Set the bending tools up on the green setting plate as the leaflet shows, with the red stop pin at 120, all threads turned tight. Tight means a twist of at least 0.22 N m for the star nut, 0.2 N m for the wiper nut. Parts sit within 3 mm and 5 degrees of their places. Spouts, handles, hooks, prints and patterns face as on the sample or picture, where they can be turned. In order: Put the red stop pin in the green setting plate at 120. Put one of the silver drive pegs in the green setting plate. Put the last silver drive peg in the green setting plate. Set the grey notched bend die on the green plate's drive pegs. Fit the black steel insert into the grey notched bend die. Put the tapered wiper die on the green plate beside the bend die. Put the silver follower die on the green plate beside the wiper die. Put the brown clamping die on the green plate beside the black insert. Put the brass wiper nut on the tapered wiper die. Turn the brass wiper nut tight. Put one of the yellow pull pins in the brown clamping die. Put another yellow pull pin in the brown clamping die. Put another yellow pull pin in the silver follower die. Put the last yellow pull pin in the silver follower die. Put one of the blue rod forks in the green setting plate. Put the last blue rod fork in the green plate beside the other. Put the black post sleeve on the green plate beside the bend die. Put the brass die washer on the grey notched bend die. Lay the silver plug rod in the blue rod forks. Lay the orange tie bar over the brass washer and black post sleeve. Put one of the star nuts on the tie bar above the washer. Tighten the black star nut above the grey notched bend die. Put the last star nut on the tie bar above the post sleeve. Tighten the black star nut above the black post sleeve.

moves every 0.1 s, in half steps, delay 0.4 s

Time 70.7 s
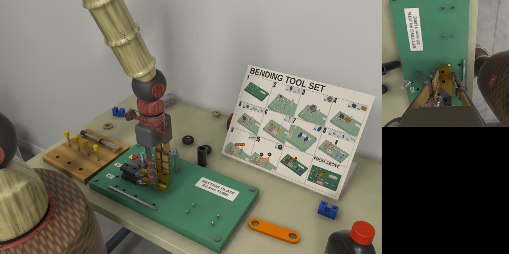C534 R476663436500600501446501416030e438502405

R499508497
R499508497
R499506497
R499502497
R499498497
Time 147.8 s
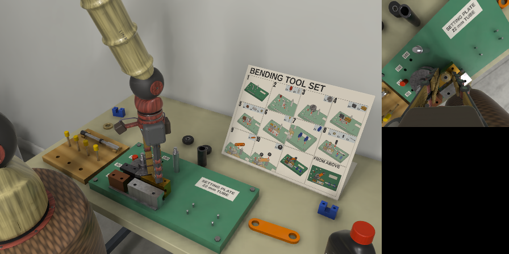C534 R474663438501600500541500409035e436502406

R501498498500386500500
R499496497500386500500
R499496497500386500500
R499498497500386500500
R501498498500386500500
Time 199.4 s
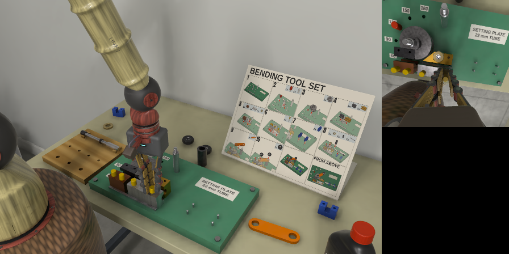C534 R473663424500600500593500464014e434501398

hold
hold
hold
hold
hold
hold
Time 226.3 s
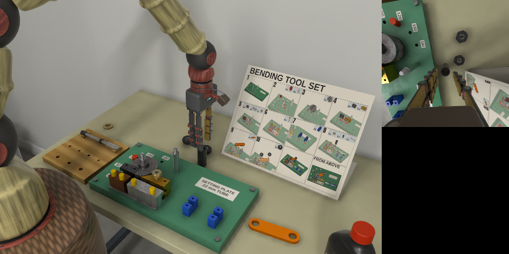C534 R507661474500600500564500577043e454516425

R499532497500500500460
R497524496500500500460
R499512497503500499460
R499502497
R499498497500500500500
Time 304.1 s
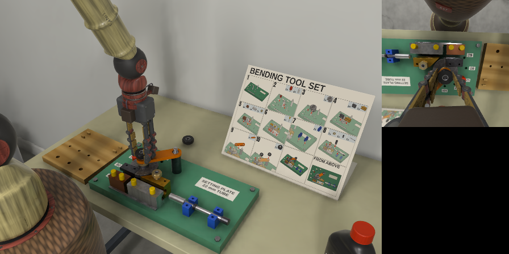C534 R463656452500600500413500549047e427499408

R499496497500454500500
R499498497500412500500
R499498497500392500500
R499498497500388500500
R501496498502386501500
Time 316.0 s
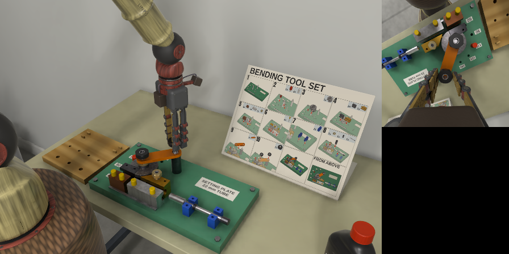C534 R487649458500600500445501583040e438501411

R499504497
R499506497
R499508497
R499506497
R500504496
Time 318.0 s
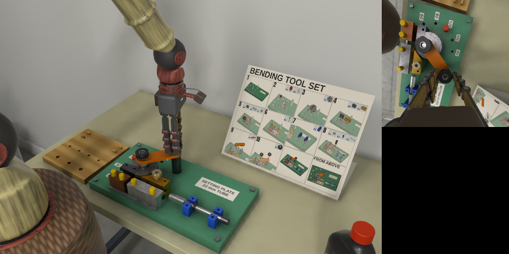C534 R487653458500600500540500592040e439503413

R498498499503614499500
R498498499501612498500
R500498500500612500500
R500498500500614500500
R500498500501614498500
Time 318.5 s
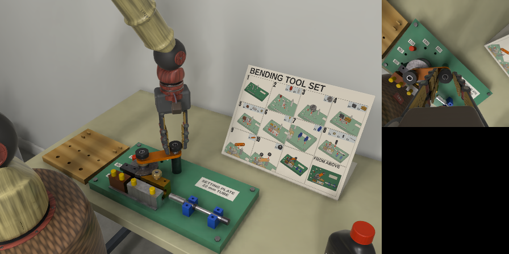C534 R487653458500600500599500511039e440503413

R500498500501614498500
R500498500501614498500
R500498500501614498500
R500498500500614500500
R501498498500614500500
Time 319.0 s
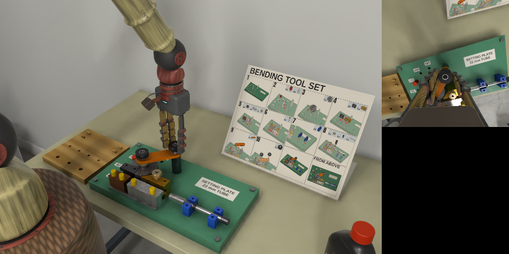C534 R487653458500600500560500420039e440503413

R501498498500614500500
R501498498500612500500
R501498498500612500500
R501498498500614500500
R501498498500614500500
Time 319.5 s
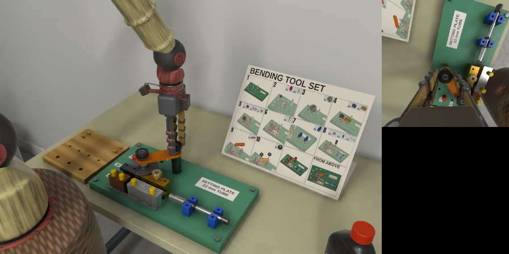C534 R487653458500600500461500408039e440503413

R501498498500614500500
R501498498500610500500
R499498497500596500500
R499498497500576500500
R499498497500544500500
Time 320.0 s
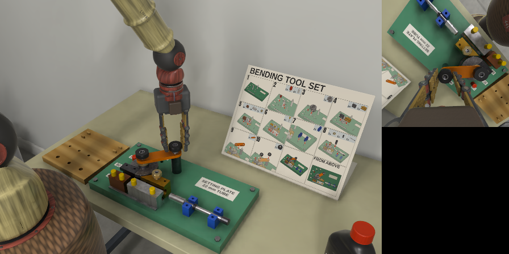C534 R487653458500600501401500486039e440503413

R499498497500516500500
hold
hold
R499498497500500500510
R499498497500500500509
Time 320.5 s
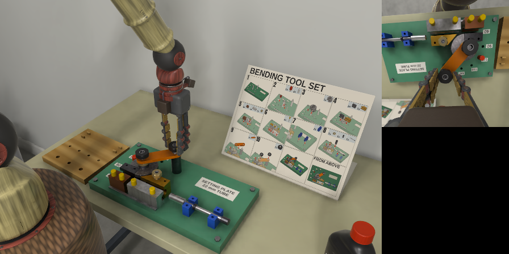C534 R487653458501600500419500558039e439503413

hold
hold
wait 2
R500496496500484500500
R502496496500456500500
R501496498500426500500
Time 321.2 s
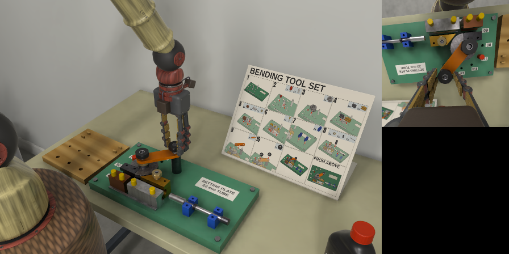C534 R487654458501600500419500559048e439503413

R499498497500402500500
R499498497500390500500
R499498497500388500500
R499496497500386500500
R499496497499386502500
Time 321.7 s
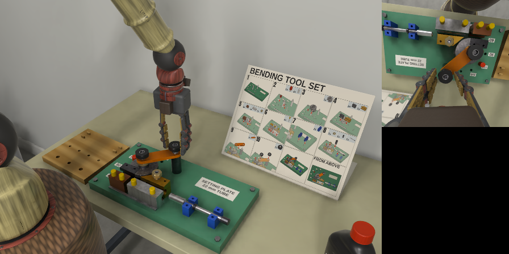C534 R487654458501600500406501533049e439503413

R499496497500386500500
R502498496500388500500
R500498496500388500500
R499496497500386500500
R499496497500386500500
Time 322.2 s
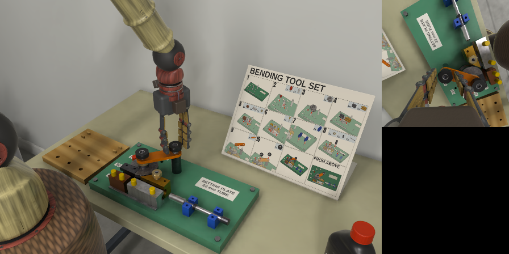C534 R487654458500600500423500436049e440503413

R499496497500386500500
R501498498500388500500
R501498498500388500500
R500498496500386500500
R500496496500386500500
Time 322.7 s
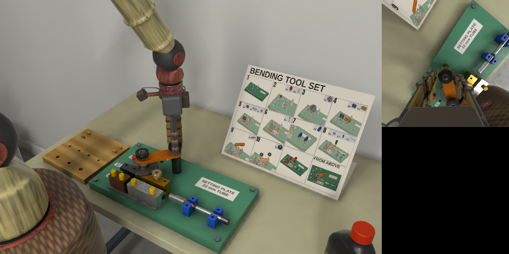C534 R487654458501600500516500401049e439503413

R499496497500386500500
R499496497500386500500
R499498497500388500500
R499498497500388500500
R501498498500386500500
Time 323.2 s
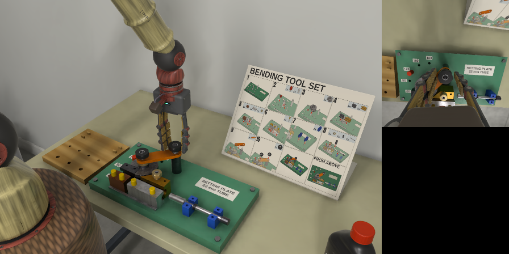C534 R487654458500600500593500464049e440503413

R501496498500386500500
R499496497500386500500
R499496497500388500500
R499498497500388500500
R499498497500386500500
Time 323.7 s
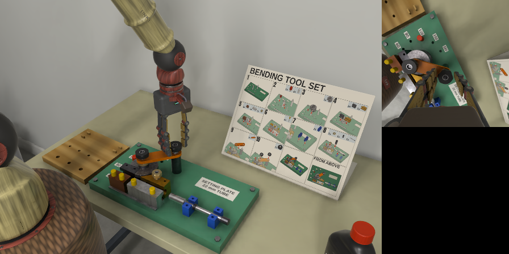C534 R487654458500600500571500570049e440503413

R499498497502394501500
R500496496502410501500
R500496496500438500500
R499496497500470500500
hold
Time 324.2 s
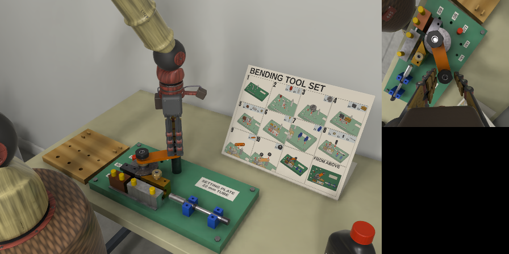C534 R487654458500600500486501599049e440503413

hold
R499498497500502500460
R500498496500502500460
R499496497500500500460
R501496498
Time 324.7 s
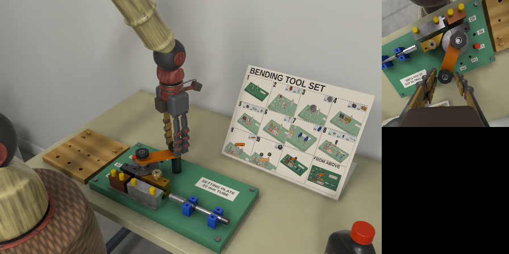C534 R487654458500600500442500581049e440503413

R501496498501500498460
R499498497501500498460
R499498497500500500490
R499498497500500500490
R499498497500500500490
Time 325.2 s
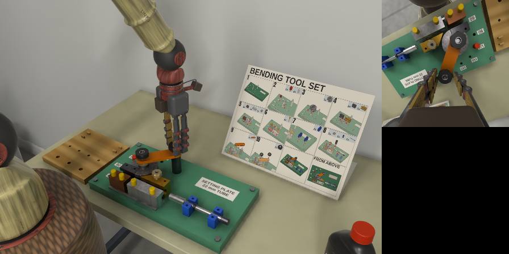C534 R487654458500600500442500582042e440503413

hold
hold
hold
hold
hold
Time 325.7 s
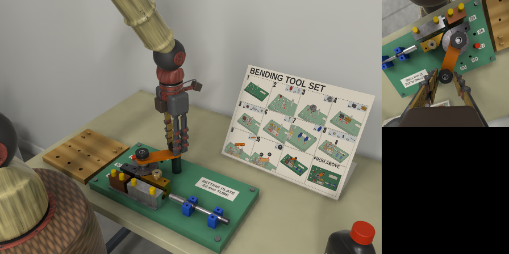C534 R487654458500600500442500582040e440503413

R499498497500532500500
R499498497500564500500
R499498497500590500500
R499498497500604500500
R499498497500612500500
R499498497500614500500
R499498497500614500500
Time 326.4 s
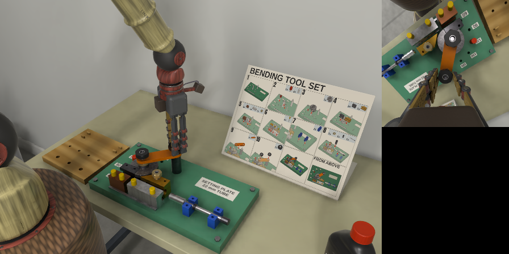C534 R487654458500600500462500593039e440503413

R498498499500614500500
R498498499500614500500
R498498499500612500500
R498498499500612500500
R498498499500614500500
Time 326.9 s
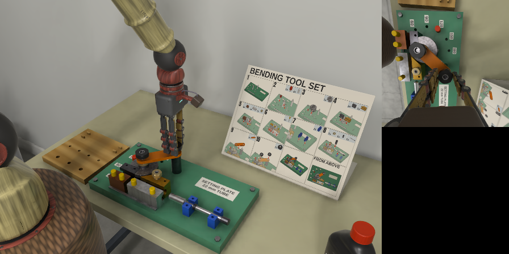C534 R487654458500600500558500582039e440503413

R500498500500614500500
R500498500500614500500
R500498500500614500500
R500498500500614500500
R500498500500612500500
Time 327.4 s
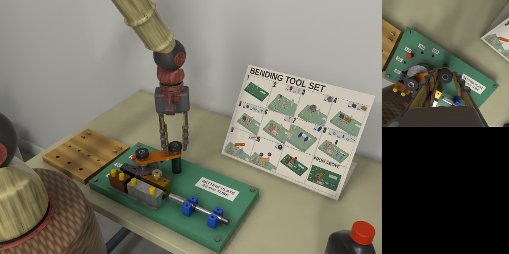C534 R487654458500600500600500492039e440503413

R501498498500612500500
R501498498500614500500
R501498498500614500500
R501498498500614500500
R501498498500614500500
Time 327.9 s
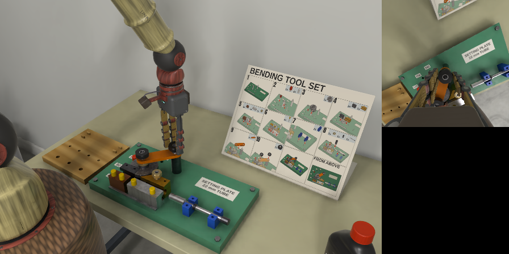C534 R487654458500600500534500406039e440503413

R501498498500614500500
R501498498500614500500
R501498498500612500500
R501498498500612500500
R499498497500614500500
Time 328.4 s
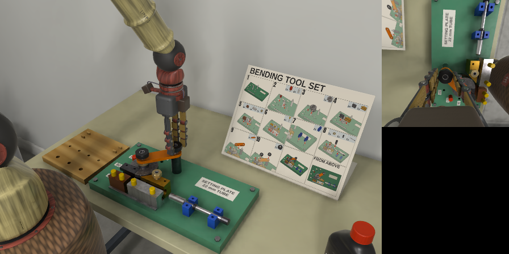C534 R487654458500600500444500417039e440503413

R499498497500612500500
R499498497500598500500
R499498497500578500500
R499498497500546500500
hold
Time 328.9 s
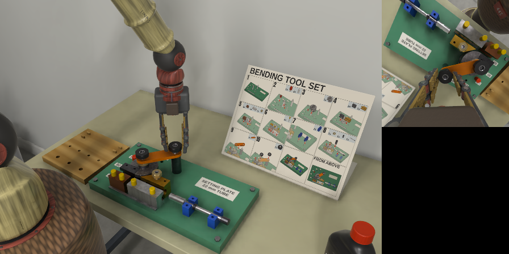C534 R487654458500600500400500506039e440503413

hold
hold
R499498497500500500510
R499498497500500500509
hold
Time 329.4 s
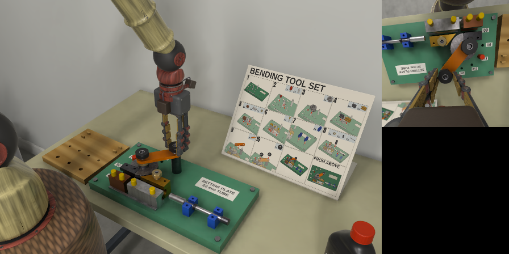C534 R487654458500600500420500560039e440503413

hold
hold
hold
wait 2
R501496498500484500500
R501498498500454500500
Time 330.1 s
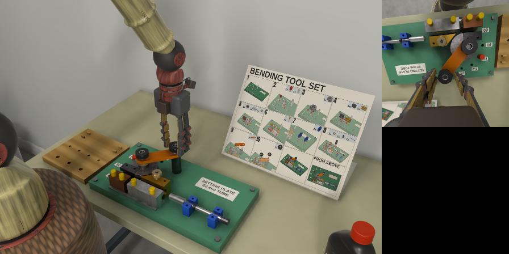C534 R487654458500600500420500560049e440503413

R499498497502424501500
R499498497502402501500
R500496496500392500500
R499496497500388500500
R499496497500386500500
R499496497500386500500
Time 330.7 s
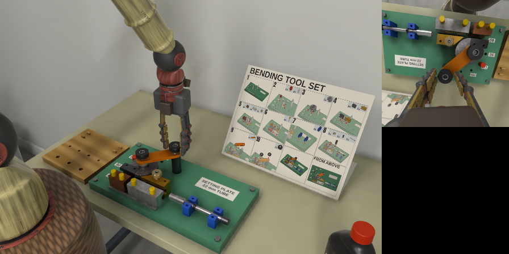C534 R487654458500600500403500524049e440503413

R499498497500386500500
R501498498500386500500
R502498496500388500500
R500496496500388500500
R499496497500386500500
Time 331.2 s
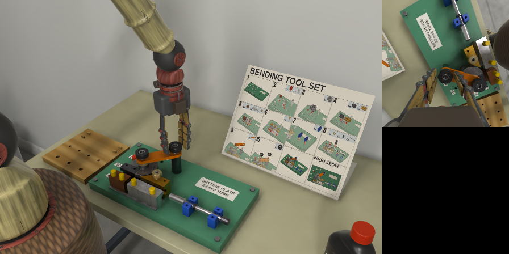C534 R487654458500600500430500429049e440503413

R499496497500386500500
R499496497500386500500
R499498497500388500500
R501498498500388500500
R501498498500386500500
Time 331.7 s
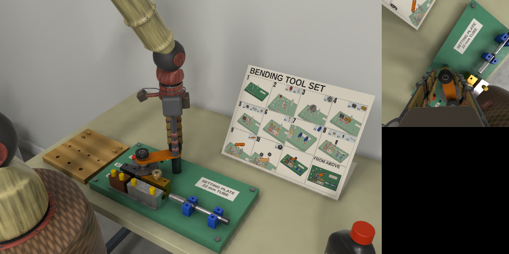C534 R487654458501600500526500403049e440503413

R502496496500386500500
R500496496500386500500
R499496497500388500500
R499498497500388500500
R499498497500386500500
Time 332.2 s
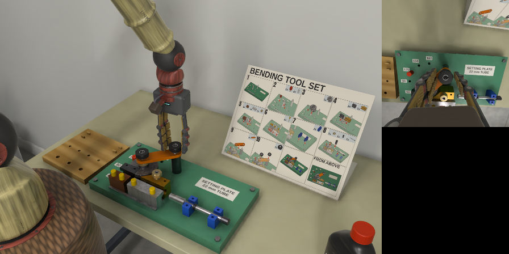C534 R487654458501600500597499474049e440503413

R499498497500386500500
R499496497500386500500
R499496497500386500500
R499496497500388500500
R499498497500388500500
